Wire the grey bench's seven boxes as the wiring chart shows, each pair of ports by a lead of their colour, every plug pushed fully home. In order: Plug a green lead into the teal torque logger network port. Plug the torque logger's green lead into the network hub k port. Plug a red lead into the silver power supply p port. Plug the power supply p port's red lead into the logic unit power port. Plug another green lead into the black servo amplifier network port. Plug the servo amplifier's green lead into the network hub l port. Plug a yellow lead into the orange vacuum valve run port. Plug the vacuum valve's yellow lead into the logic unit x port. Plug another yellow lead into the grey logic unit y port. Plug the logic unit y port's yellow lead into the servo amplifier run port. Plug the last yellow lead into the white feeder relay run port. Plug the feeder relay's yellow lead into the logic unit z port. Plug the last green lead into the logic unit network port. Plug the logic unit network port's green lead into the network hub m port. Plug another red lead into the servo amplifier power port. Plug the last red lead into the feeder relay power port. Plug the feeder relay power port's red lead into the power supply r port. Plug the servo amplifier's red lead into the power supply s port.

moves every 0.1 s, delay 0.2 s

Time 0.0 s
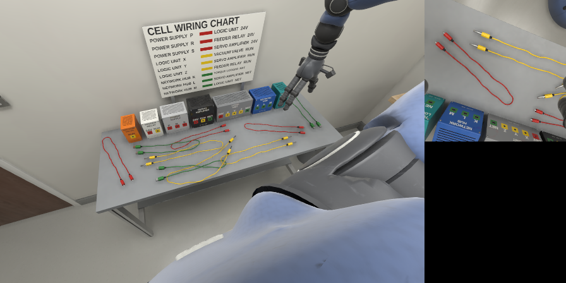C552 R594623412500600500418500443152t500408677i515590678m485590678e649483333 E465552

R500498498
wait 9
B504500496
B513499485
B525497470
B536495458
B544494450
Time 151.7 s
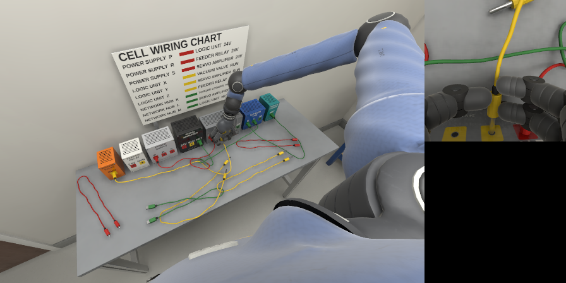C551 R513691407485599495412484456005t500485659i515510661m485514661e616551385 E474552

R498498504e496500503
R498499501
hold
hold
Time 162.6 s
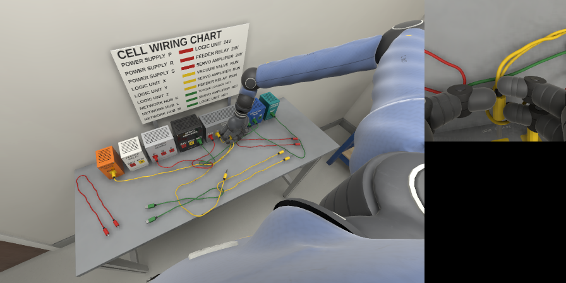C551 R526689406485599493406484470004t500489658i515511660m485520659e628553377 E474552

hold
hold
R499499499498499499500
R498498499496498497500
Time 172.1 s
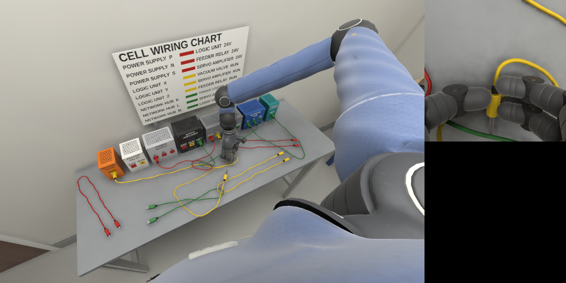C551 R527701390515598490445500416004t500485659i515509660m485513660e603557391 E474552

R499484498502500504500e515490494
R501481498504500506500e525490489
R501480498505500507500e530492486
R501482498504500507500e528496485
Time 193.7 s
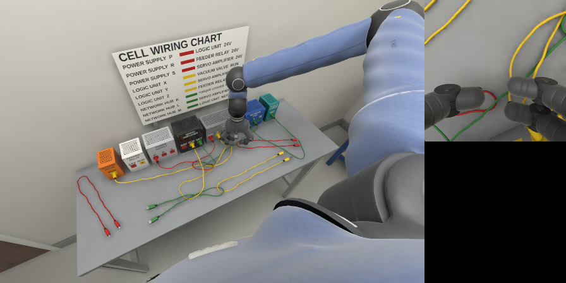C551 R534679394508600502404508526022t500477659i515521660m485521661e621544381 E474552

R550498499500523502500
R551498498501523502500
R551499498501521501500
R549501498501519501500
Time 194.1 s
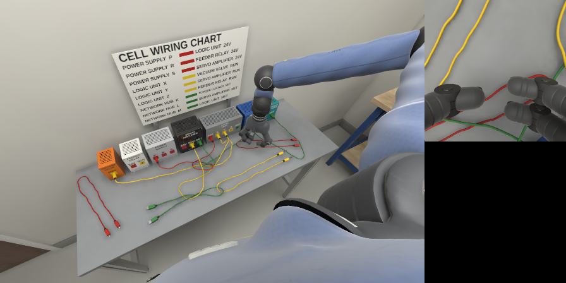C551 R556679394505600499419505558022t500477659i515521660m485521661e644547364 E474552

R546504499501517501500
R543506499501513501500
R539508498501509501500
R533507498501507501500
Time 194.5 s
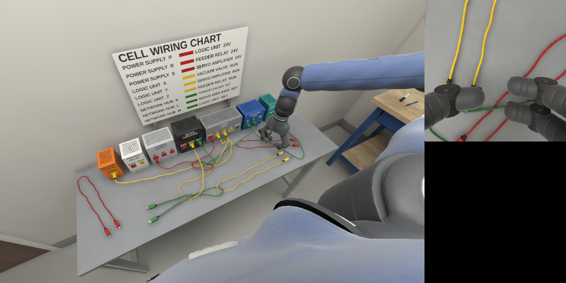C551 R578680394502600499440502580022t500477659i515521660m485521661e661550345 E474552

R525505498501505500500
R513502499501502500500
hold
R499498499
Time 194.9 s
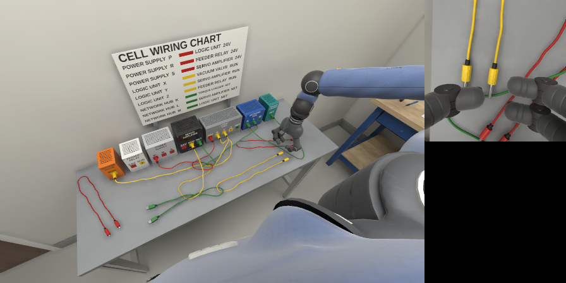C551 R593684394501600500449500586022t500477659i515521660m485521661e669552333 E474552

hold
R499499498
R498506497498501498500
R495515497496502497500
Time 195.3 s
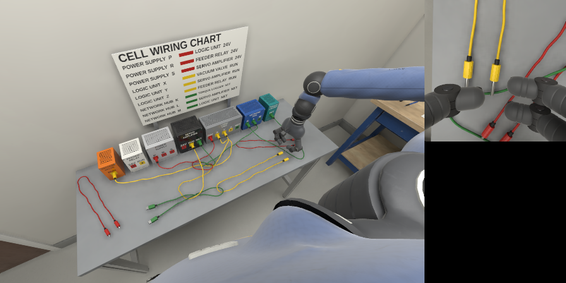C551 R594684394500600500449500586022t500477659i515521660m485521661e669552332 E474552

R492523497493503496500
R492527496492503496500e474500538
R494524497495502497500e479502528
R497518498498501498500e488506515
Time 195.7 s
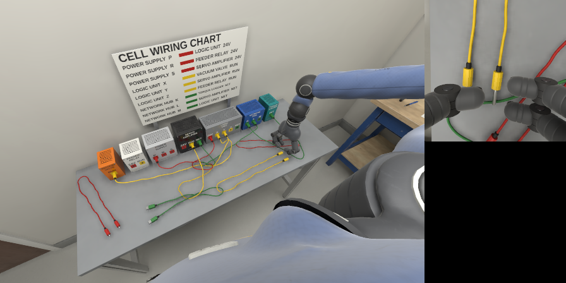C551 R592691393504600494452507587022t500477659i515521660m485521661e663553342 E474552

R500514496e493507508
R500510497e495506505
R499508498
R499506499
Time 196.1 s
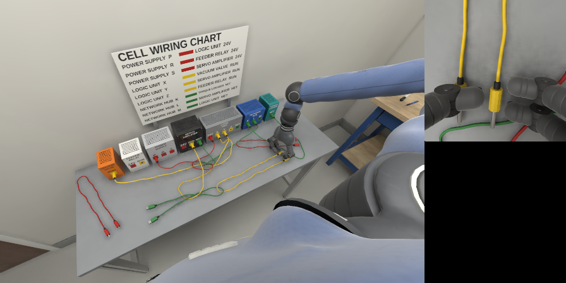C551 R591700392507599488454514588022t500477659i515521660m485521661e657554350 E474552

R499502500500500500500
Rm500502500
hold
Ri500502501m500503501
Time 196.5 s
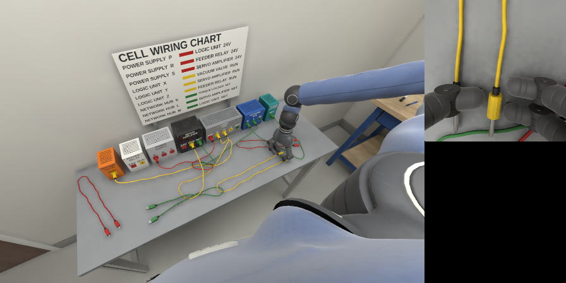C551 R591703392507599488454514588020t500477658i515520659m485520660e656555351 E474552

hold
R500498499t500499501i500503502
R500497499t500504500i500498501m500498501
R499497499t500505500i500496500m500496500
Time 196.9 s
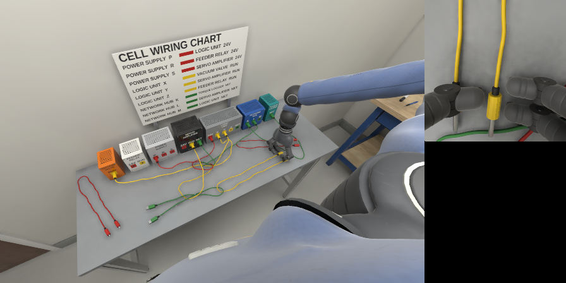C551 R591703392507599488454514588021t500477658i515520659m485520659e656555351 E474552

Rt500505500i500495500m500495500
Rt500504500i500495500m500495500
Rt500503500i500495500m500495500
Rt500503500i500495500m500495500
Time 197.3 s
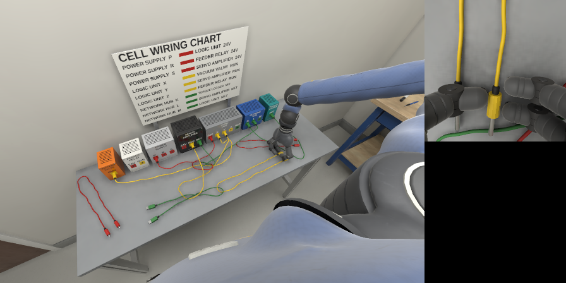C551 R591703392507599488454514588014t500481658i515518660m485518660e656555351 E474552

Rt500499500i500495500m500495500
Rt500498500i500495500m500501500
Ri500495500m500501500
Ri500495500
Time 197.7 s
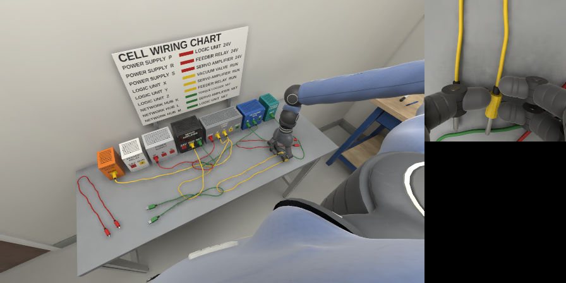C551 R591703392507599488454514588007t500484659i515512660m485513660e656555351 E474552

Ri500495500
Rt500503499i500498499m500498499
Rt500505498i500498498m500497499
hold
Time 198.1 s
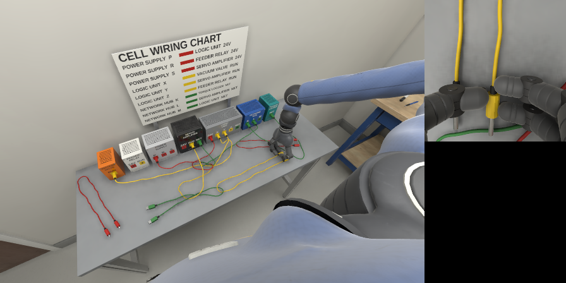C551 R591703392507599488454514588007t500481659i515508661m485514660e656555351 E474552

Ri500497498m500497499
hold
hold
hold
R500498498
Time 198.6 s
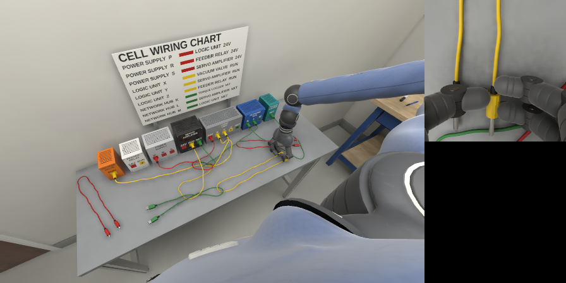C551 R591703392507599488454514588005t500483658i515508661m485513660e656555351 E474552

R500497498
R500494499
R499487499
R499480499
R500476499
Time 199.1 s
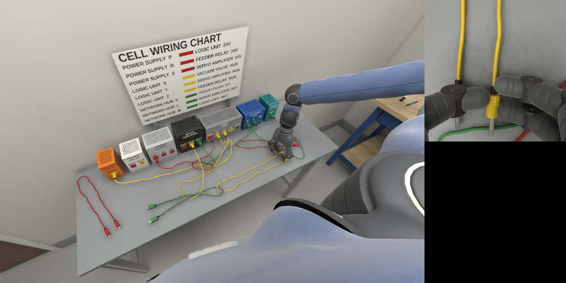C551 R591701392507599488454514588005t500483658i515508661m485513660e657555350 E474552

R500477498
R499485499
R499494499
hold
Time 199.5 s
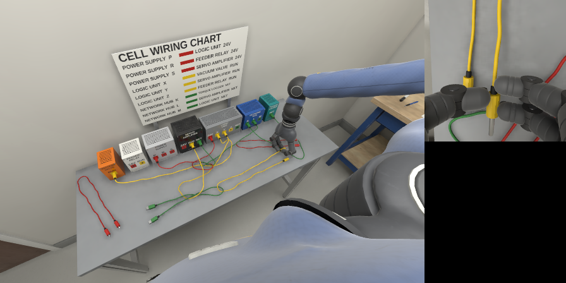C551 R591692392507599488454513588005t500483658i515508661m485513660e660553347 E474552

hold
R488495495500498500500
R475491492501496500500
R464488490501495500500e487497517
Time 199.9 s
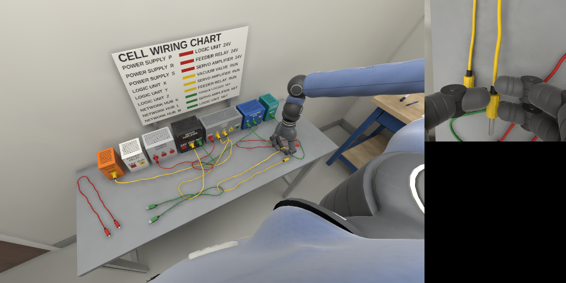C551 R591692392507599488454514588005t500483658i515508661m485513660e660553346 E474552

R457486489501494501500e481496522
R453485488500493501500e479496524
R453485487500492501500e475498526
R452487487501491501500e473497527
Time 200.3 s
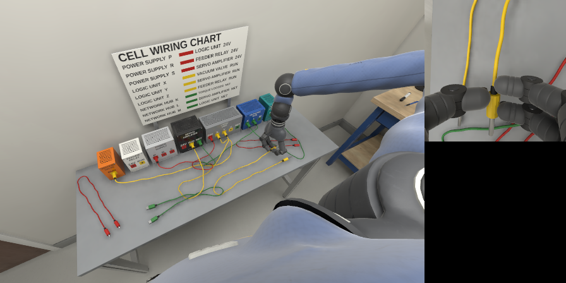C551 R574687388507599490446512584005t500483658i515508661m485513660e654552354 E474552

R451490487501490501500
R451493487500488501500
R451496487500486501500
R450498487501485501500e460501530
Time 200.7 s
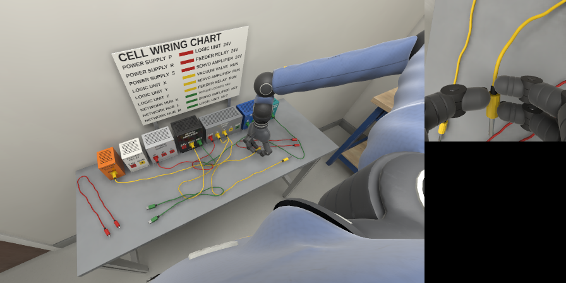C551 R552682383508599493434511575005t500483658i515508661m485513660e641550366 E474552

R450499486501484501500e458501529
R451498486500484502500e456500526
R451498486500484502500
R451498487500485502500
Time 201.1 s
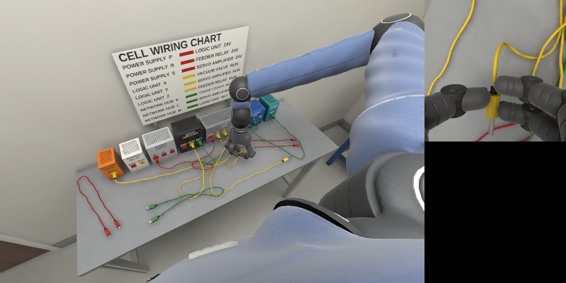C551 R530682378508600495418509557005t500483658i515508661m485513660e622551381 E474552

R451498487500485502500t500505498i500496497m500496498
R451499487501484502500e451502518
R451499487501484501500
R450499487500485501500t500506497i500494497m500495498
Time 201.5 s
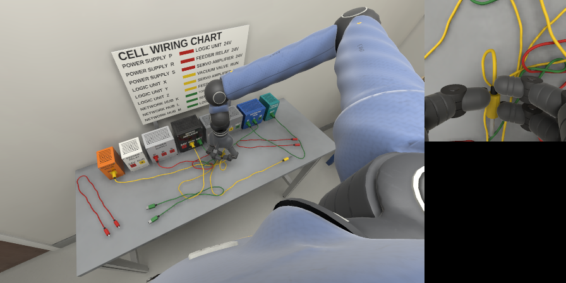C551 R509681373507600498407507536005t500483658i515508661m485513660e601550392 E474552

R451500486500485502500
R451498487500484502500t500507496i500493496m500494497e453503509
R452498487500484502500e451499507
R451498487500485502500t500508496m500493497
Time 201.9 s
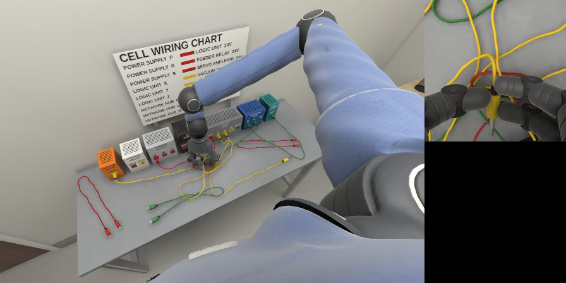C551 R487682367506600500401506512005t500484659i515508661m485513660e577553399 E474552

R451498487500485502500
R451499487500484502500t500509495i500492495m500493496
R451499487500485502500e453500499
R453500487500487502500t500510495i500491495m500492496
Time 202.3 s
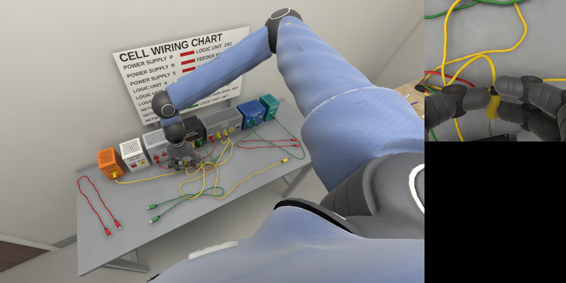C551 R465682362504600500401504488004t500484659i515508661m485513660e554553402 E474552

R454501488500488502500t500511494
R455504488500490502500i500490494m500491495
R455506488500492502500t500512494m500490495e460507493
R456507488500493501500t500512493i500489494
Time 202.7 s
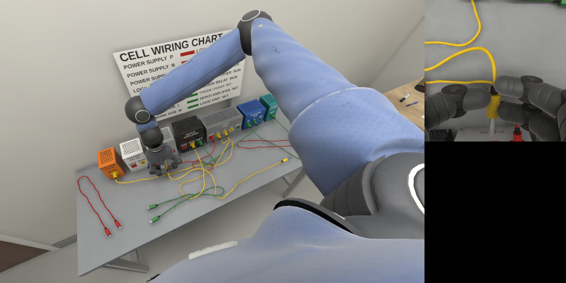C551 R444683357502600500405502468004t500484659i515508661m485513660e533554401 E474552

R458507489500494501500t500513493
R466511496500496502500t500513492i500488493m500489494
R477514505t500514492m500488494
R488512509500499501500i500487492
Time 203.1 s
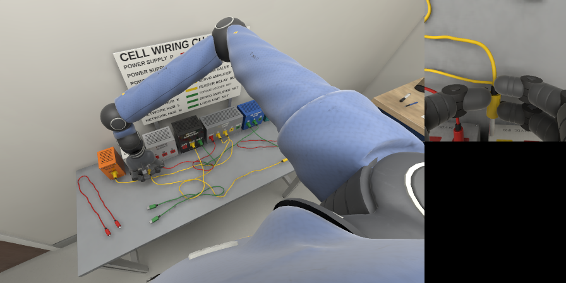C551 R425687353501600500409501459004t500484659i515508661m485513661e514557397 E474552

R494509508t500515491m500487493
R497505504
hold
hold
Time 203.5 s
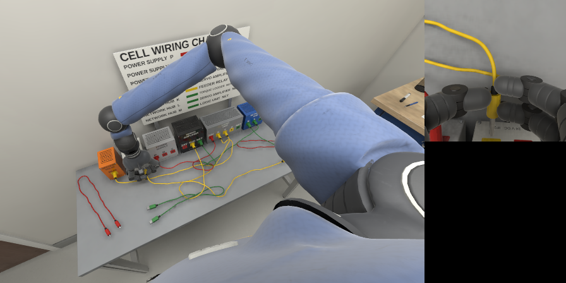C551 R420692357500600499410500457004t500484659i515508661m485513661e510561395 E474552

hold
R498498504501500501500
R496498508502499501500
R496498507e496497499
